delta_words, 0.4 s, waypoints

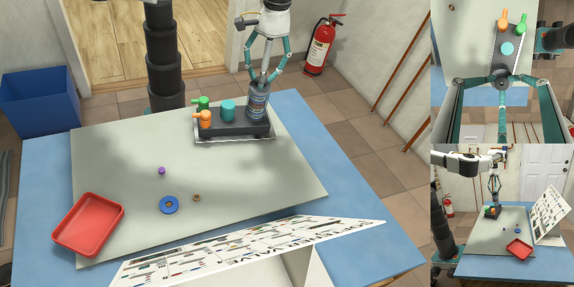R 144 502 650, 0 100 0, 20 0 98, 29, tips 0 -22 199, 18 10 199, -18 10 199. Base. Camera 1484, 3 76 65, 100 -5 0

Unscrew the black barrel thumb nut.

R right 1 away 1 ccw 61 close 15t500513496i485492495m516490495 B500500500
